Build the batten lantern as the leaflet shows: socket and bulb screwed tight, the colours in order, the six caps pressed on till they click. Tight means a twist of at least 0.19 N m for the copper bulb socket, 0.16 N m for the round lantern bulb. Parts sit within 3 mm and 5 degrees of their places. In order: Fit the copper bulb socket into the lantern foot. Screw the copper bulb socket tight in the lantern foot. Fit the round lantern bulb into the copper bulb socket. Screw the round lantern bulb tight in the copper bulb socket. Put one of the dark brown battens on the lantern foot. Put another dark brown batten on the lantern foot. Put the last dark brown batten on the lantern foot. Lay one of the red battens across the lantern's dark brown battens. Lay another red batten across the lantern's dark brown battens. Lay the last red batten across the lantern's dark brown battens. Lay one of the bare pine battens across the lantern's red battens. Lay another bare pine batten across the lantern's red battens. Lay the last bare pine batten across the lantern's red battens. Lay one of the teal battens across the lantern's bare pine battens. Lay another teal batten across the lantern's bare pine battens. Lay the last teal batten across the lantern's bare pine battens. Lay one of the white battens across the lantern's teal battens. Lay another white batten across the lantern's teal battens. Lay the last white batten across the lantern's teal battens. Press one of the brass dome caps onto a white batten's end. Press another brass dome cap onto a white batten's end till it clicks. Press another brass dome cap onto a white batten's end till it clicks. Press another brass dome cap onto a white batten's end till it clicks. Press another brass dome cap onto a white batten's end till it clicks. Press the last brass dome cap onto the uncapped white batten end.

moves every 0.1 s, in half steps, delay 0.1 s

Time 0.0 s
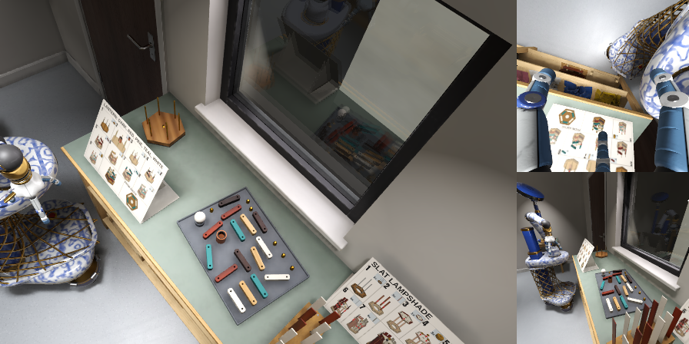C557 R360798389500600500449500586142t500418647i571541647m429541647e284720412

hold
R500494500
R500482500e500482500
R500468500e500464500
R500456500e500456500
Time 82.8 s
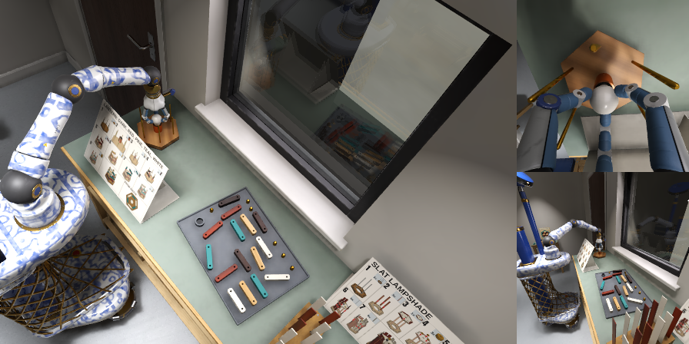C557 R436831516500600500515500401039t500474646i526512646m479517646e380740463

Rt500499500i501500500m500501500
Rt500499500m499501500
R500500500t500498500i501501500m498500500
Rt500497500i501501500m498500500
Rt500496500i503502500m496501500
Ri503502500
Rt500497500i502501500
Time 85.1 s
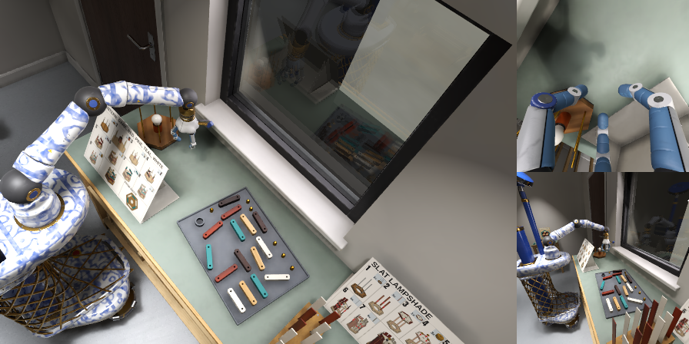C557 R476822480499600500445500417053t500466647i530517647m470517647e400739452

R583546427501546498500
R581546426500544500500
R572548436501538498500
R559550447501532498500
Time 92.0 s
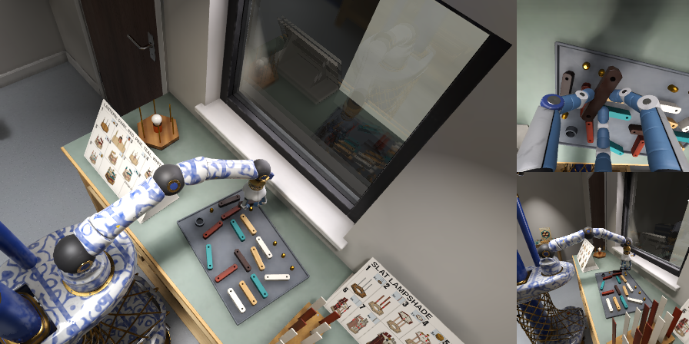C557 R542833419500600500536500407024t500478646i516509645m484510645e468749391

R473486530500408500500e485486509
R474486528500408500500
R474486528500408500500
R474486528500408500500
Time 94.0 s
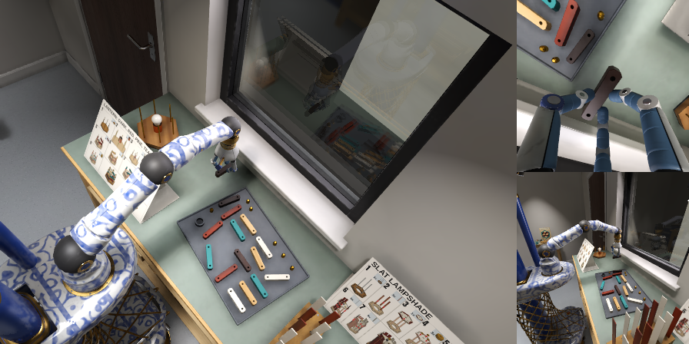C557 R513818452500600500428500569024t500478646i516509645m483510645e460738393

R474486528501406498500
R474486528501406498500
R474486528500408500500
R476486529500408500500
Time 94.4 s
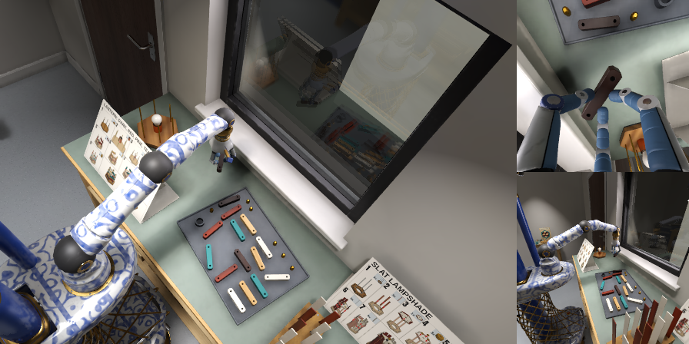C557 R508815458500600500400500504024t500478646i516509645m483510645e459739394

R474486528500408500500
R474486528500408500500
R474488528502412501500
R480492520500436500500
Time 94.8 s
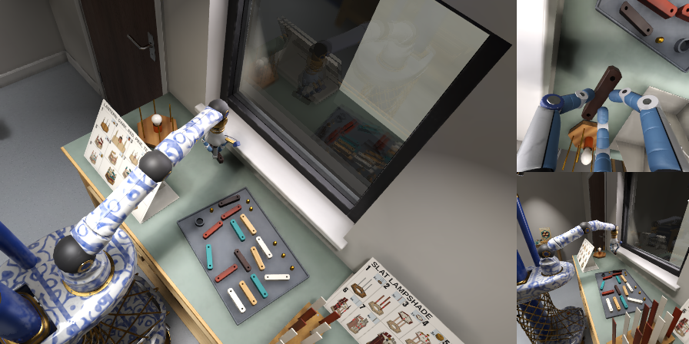C557 R502812465500600500421500438024t500478646i516509645m483510645e458742397

R489498510500462500500e515516498
R492500506500476500500e535526486
R497498505500478500500e537536487
R494498507500478500500e536550491
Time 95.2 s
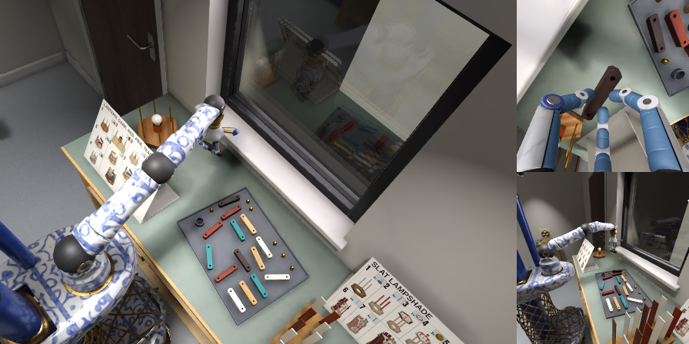C557 R499811468500600500449500414024t500478646i516509645m483510645e461745396

R494498507500480500500e531558494
R499498504500486500500e521560497
R498502499500492500500e518562503
R498504499e509544505
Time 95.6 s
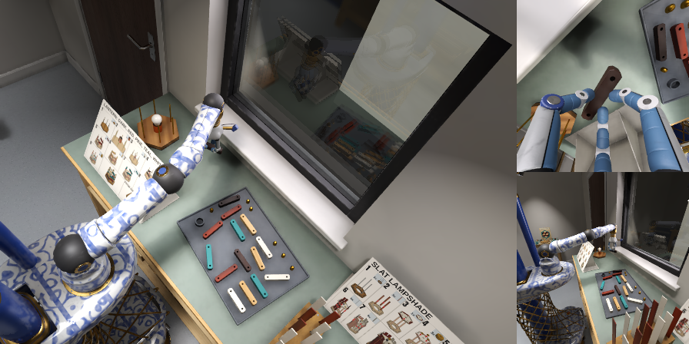C557 R498810470500600500462500408024t500478646i516509645m483510645e468757395

hold
R498500499
hold
hold
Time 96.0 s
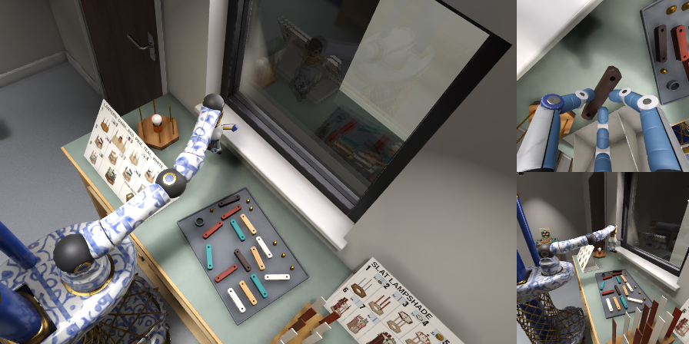C557 R498811470500600500463500407024t500478646i516509645m483510645e469763395

hold
B500503500
B500510500
B500518500
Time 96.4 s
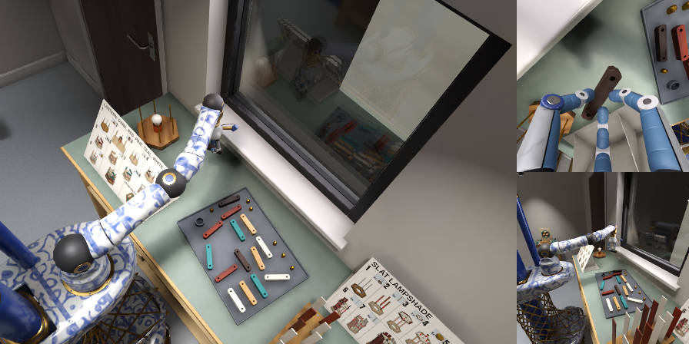C557 R497811470500600500463500407024t500478646i516509645m483510645e469763395

B501525500
B501531500
B501537500
B500542500
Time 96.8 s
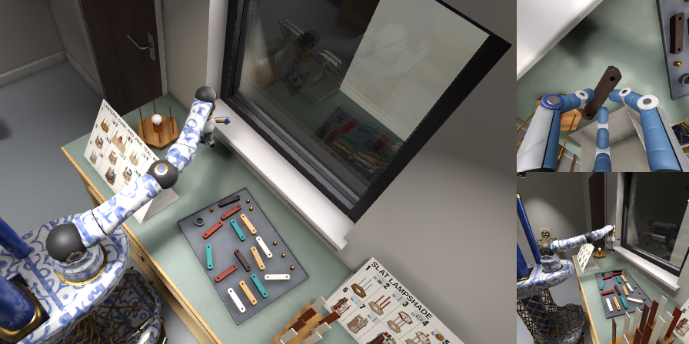C557 R489811479500600500463500407024t500478646i516509645m483510645e462763403

B500546500
B501549500
B502552500
B501553500
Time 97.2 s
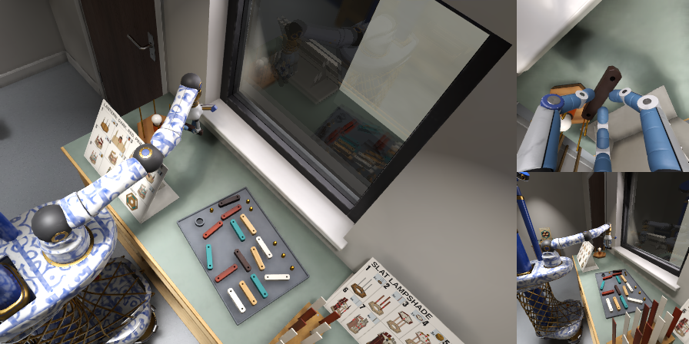C557 R474811494500600500463500407024t500478646i516509645m483510645e448763418

B501553499
B501553499
B501551500
B501547500
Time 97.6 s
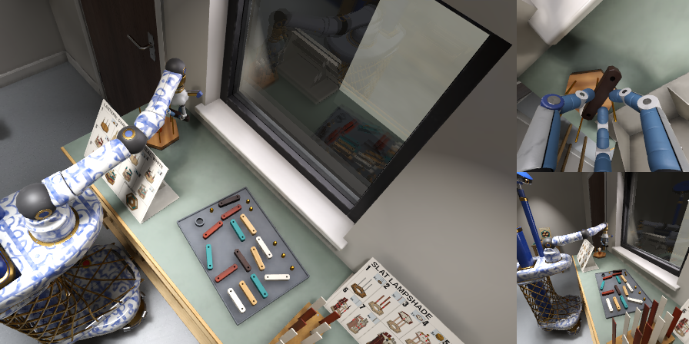C557 R459811511500600500463500407024t500478646i516509645m483510645e432763434

B501543500
B500539500
B500534500
B501527500
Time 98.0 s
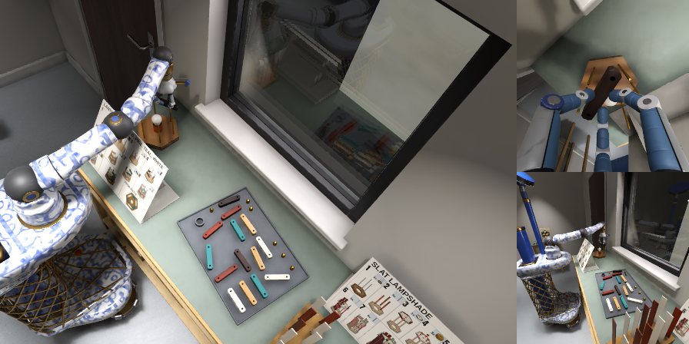C557 R446811524500600500463500407024t500478646i516509645m483510645e418763448

B501520500
B500513500
hold
hold
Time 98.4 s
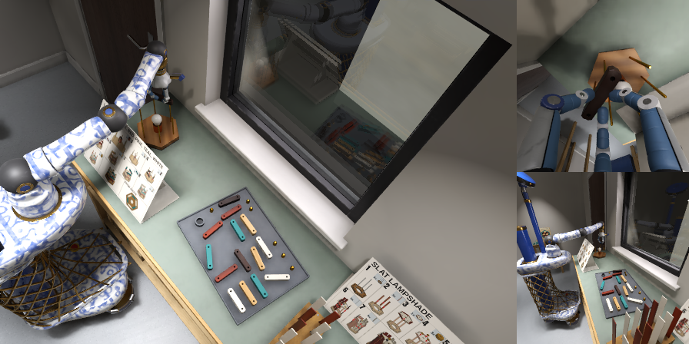C557 R440811530500600500463500407024t500478646i516509645m483510645e412763455

hold
hold
hold
hold
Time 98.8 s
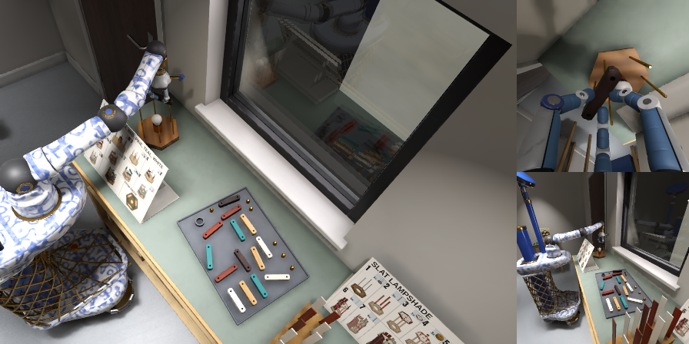C557 R440811530500600500463500407024t500478646i516509645m483510645e412763455

R498500499500498500500
hold
hold
hold
R498500499500498500500
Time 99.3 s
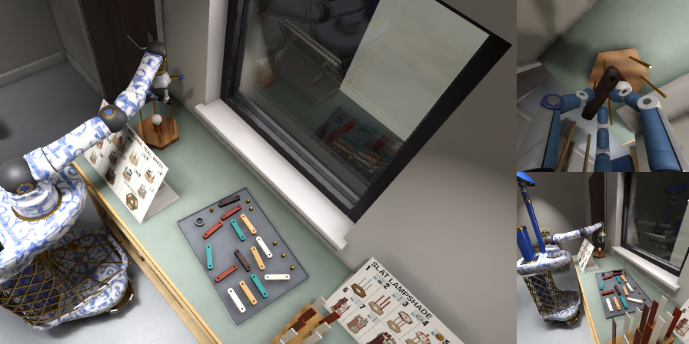C557 R440811530500600500464500407024t500478646i516509645m483510645e412763455

hold
hold
R500500500
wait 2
R498500499500498500500
hold
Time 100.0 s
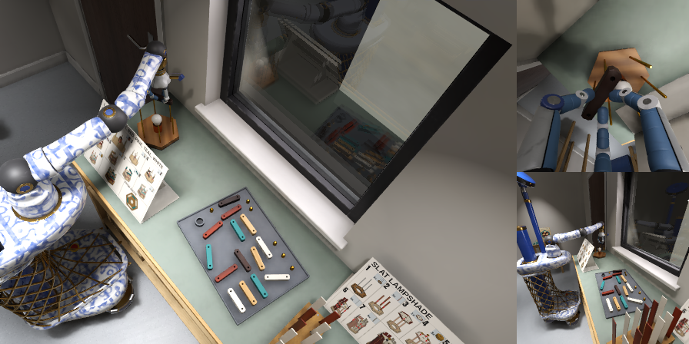C557 R440811530500600500465500407024t500478646i516509645m483510645e412763455

R501500498
hold
R500500500
hold
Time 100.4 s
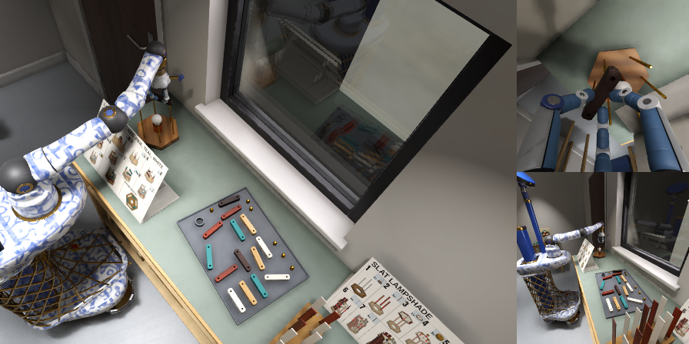C557 R440811530500600500465500406024t500478646i516509645m483510645e413763455

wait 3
R500500500
hold
hold
R498502499502498499500
hold
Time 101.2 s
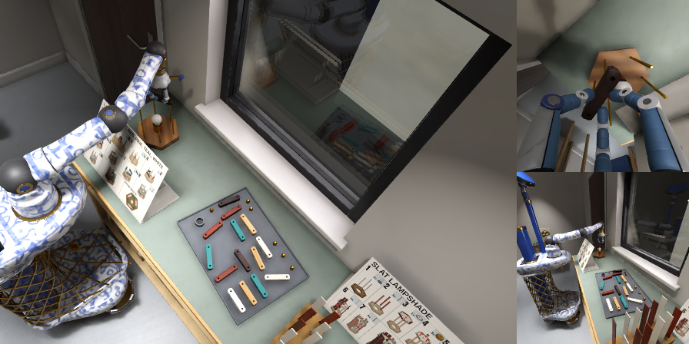C557 R440811530500600500466500406024t500478646i516509645m483510645e412763455

hold
hold
hold
R499500498
hold
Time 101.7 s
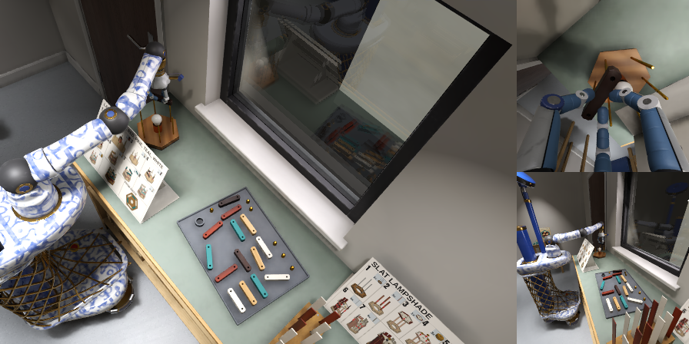C557 R440811530501600501466501406024t500478646i516509645m483510645e413763454

hold
hold
R505486497500510500500
R509476490500526500500
